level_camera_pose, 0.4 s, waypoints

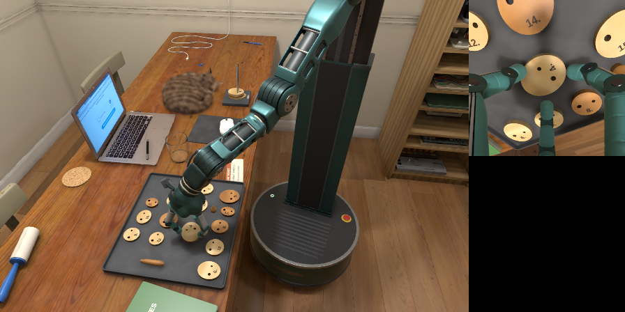R -142 790 582, 0 100 0, 95 0 31, 56, tips 0 -37 153, 31 18 153, -31 18 153. Base. Camera 827, -1 67 75, 100 2 0
R465697396500600500595500531056t500500500i500500500m500500500 B500500500

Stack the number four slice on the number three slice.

R464700395500600500595500531056
